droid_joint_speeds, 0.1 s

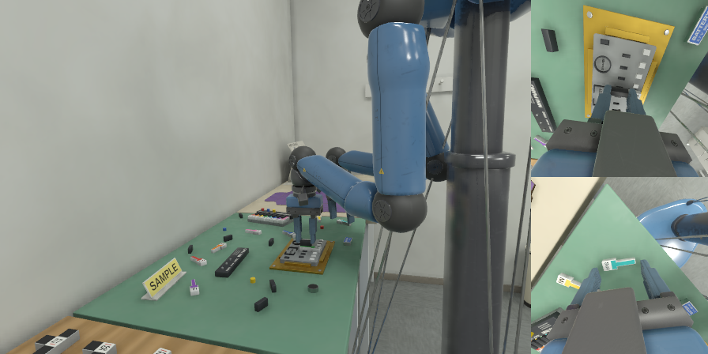R joints 17 -30 130 -6 -102 108, 229 -283 829, -6 -8 -99, -81 58 0, 73. L joints -41 -10 120 0 -110 -49, 295 25 852, 0 0 -100, -100 0 0, 31. Torso joints 700. Base. Camera 95 885 1161, 34 -93 -15, -94 -33 -5

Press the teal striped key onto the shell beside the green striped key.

[0.02, 0.01, -0.08, 0.00, 0.06, 0.08, 0.22, 0.03, -0.03, -0.04, 0.00, 0.08, -0.03, 0.77, 0.000, 0.000, 0.000, 0.00]
